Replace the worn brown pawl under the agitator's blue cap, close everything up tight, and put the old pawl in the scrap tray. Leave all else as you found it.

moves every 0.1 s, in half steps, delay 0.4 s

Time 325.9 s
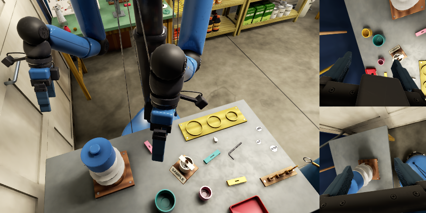C553 R391623350487591460467534588094e417621431 L488618307490592463513538591094e513613388

R501498502503474512473 L396526519520528491488
L396522519521528493500
R500500500501496502500 L398518518519526494500
L416516514515520495500
L440518512512514497500
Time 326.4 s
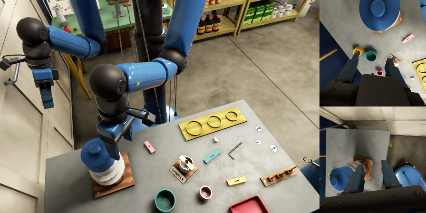C553 R391623349487590459440526576033e417621432 L457627310496599484542516589058e498606381

L468522508506508499500
L490524502
L500514500
hold
hold
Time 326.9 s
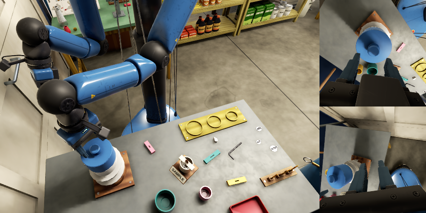C553 R391623349487590459436524573027e417621432 L434633315501600500559500581058e484595374

hold
L500500500
hold
L501508502
L498526505
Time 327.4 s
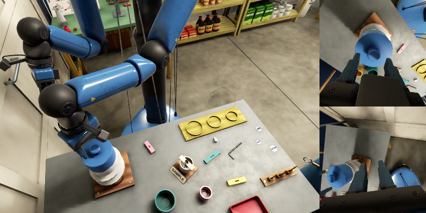C553 R391623349487590459437524574027e417621432 L434635315500600500559500581058e483595375

L497538508
L498540505
L501530502
L500512500
hold
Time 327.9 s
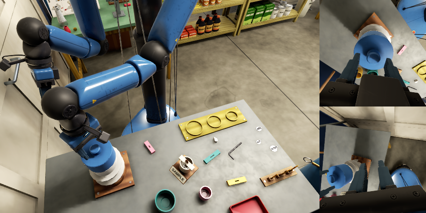C553 R391623349487590459437524574027e417621432 L433639315500600500559500581058e484595375

hold
L500498500500502500460
L500500500500502500460
L500500500500500500460
hold
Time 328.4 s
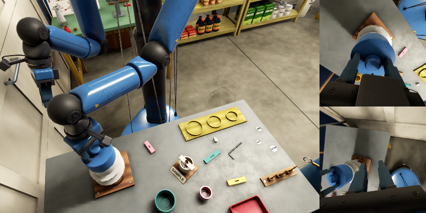C553 R391623349487590459437524574027e417621432 L433644316500600500559500581058e484596376

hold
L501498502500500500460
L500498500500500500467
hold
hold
